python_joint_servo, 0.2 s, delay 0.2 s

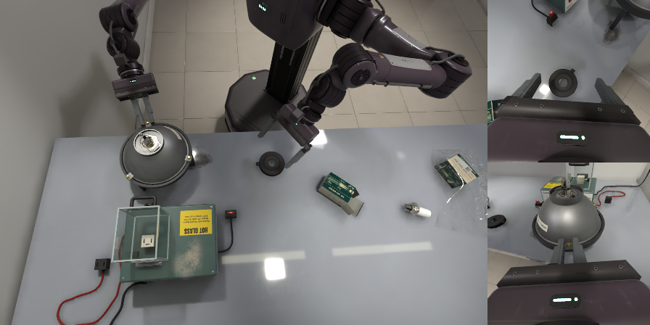R joints 72 38 -63 81 -43 9 -115, 678 -19 96, 45 79 -42, 88 -48 4, 16. L joints 117 85 -98 127 -72 -6 -59, 492 308 85, 59 -12 -80, -19 -98 0, 108. Torso joints 487. Camera 805 417 729, -32 -21 -92, -66 75 5
right.servo_j([1.260, 0.656, -1.096, 1.418, -0.745, 0.157, -2.012])
right.gripper.move(0.016)
left.servo_j([2.034, 1.483, -1.709, 2.217, -1.251, -0.110, -1.027])
left.gripper.move(0.108)
torso.move(0.487)

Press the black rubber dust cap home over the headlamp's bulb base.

right.servo_j([1.260, 0.653, -1.098, 1.417, -0.745, 0.152, -2.013])
right.gripper.move(0.000)
left.servo_j([2.004, 1.573, -1.721, 2.246, -1.221, -0.124, -1.095])
